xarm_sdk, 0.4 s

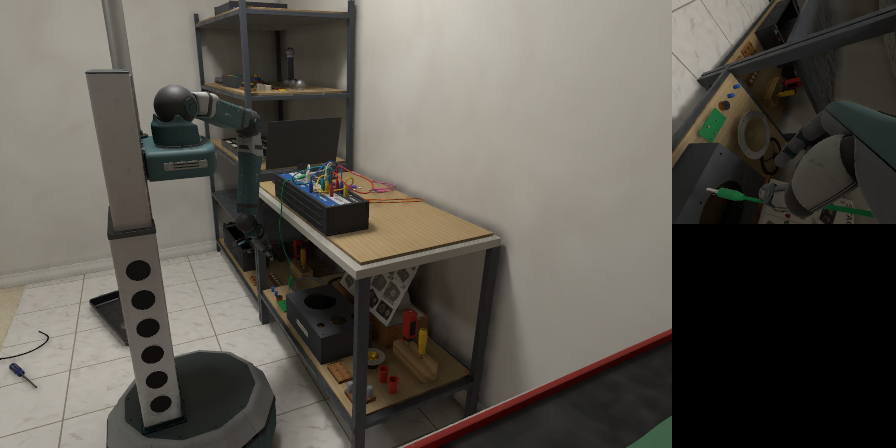R 387 268 583, 45 -16 -88, 27 96 -3, 13, tips 15 27 124, 16 66 126, 6 44 74. Base. Camera -73 -1338 1339, 40 85 -35, 91 -42 0
arm.set_servo_cartesian([387.3, 267.7, 582.7, -177.7, 28.5, 165.4])
arm.set_gripper_position(112)
arm.move_thumb(14.8, 27.2, 124.3)
arm.move_index(15.5, 66.0, 125.5)
arm.move_middle(6.5, 43.7, 73.9)
base.move(0.0, 0.0, 0.0)

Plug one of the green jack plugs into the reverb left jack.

arm.set_servo_cartesian([387.0, 267.5, 537.8, -177.8, 28.3, 165.5])
arm.set_gripper_position(115)
arm.move_thumb(15.0, 27.2, 124.2)
arm.move_index(16.3, 66.6, 125.5)
arm.move_middle(6.5, 43.7, 74.1)
